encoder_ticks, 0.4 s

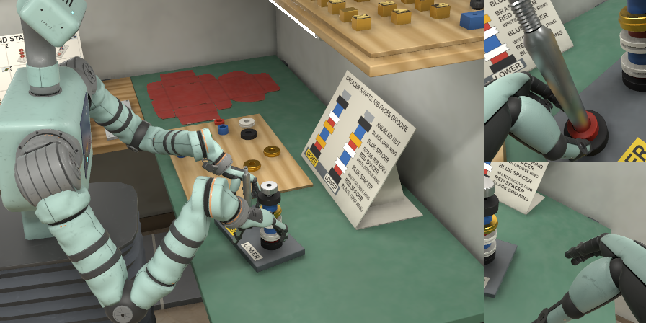R joints 21 13 11 129 77 -131 68, 440 -221 967, 0 35 -94, 100 0 0, 81, tips 13 -10 103, 18 89 104, 3 90 105. L joints 28 31 -39 115 42 -84 93, 457 67 859, 2 -40 -92, -100 -6 0, 28, tips 12 -10 104, 12 -64 106, 6 -38 54. Torso joints 272. Base. Camera 293 -1304 1765, 10 87 -49, 99 -15 -6
2282,2196,2174,3514,2928,558,2824,81,13,-10,103,18,89,104,3,90,105,2367,2405,1599,3357,2523,1097,3104,28,12,-10,104,12,-64,106,6,-38,54,272,0,0,2048

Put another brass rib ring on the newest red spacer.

2282,2196,2174,3514,2928,558,2824,81,13,-10,103,18,89,104,3,90,105,2354,2510,1695,3435,2649,1055,3106,47,12,1,105,12,-79,106,6,-36,61,272,0,0,2048
